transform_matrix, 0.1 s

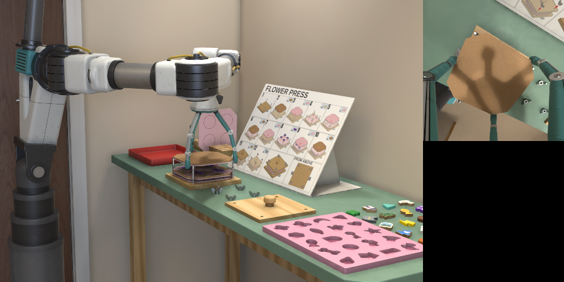R 460 -221 68, 0 0 -100, -1 -100 0, 168, tips 0 -90 200, 78 45 201, -78 45 200. Base. Camera -489 -1997 518, 47 86 -19, 88 -48 0
matrix: 1.000 -0.005 -0.002 0.460 -0.005 -1.000 0.001 -0.221 -0.002 -0.001 -1.000 0.068; gripper: 0.168; thumb: 0.000 -0.090 0.200; index: 0.078 0.045 0.201; middle: -0.078 0.045 0.200
base: 0.000 0.000 0.000

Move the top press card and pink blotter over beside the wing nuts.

matrix: 1.000 -0.005 -0.004 0.460 -0.005 -1.000 0.001 -0.231 -0.004 0.000 -1.000 0.085; gripper: 0.153; thumb: 0.000 -0.086 0.202; index: 0.072 0.042 0.202; middle: -0.072 0.042 0.202
